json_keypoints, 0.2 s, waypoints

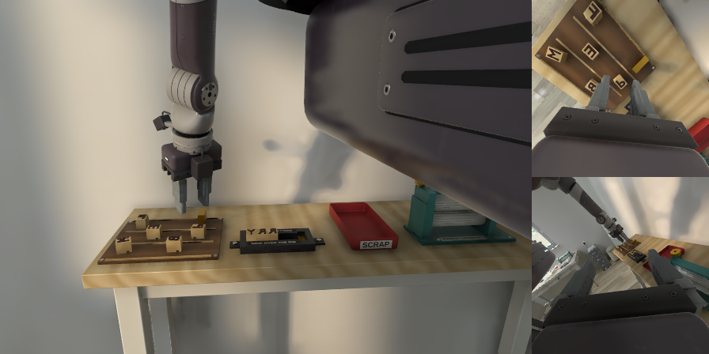R 289 -180 1045, 45 89 -7, 83 -45 -33, 94. L 505 326 883, 28 9 -96, 49 -87 7, 38. Base. Camera -119 276 1119, 95 -14 -29, -15 -99 -1
{"right": {"points": [234.7, -287.0, 1053.5, 241.3, -154.7, 1064.0, 336.1, -205.6, 1026.3]}, "left": {"points": [470.8, 315.8, 998.0, 519.0, 301.0, 885.3, 490.6, 351.1, 881.4]}, "base": [0.0, 0.0, 0.000]}

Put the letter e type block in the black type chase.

{"right": {"points": [234.3, -287.6, 1053.5, 240.9, -155.3, 1064.0, 335.7, -206.2, 1026.4]}, "left": {"points": [465.6, 341.0, 995.9, 520.0, 318.5, 887.4, 499.3, 372.0, 881.2]}, "base": [0.6, -0.7, -0.001]}
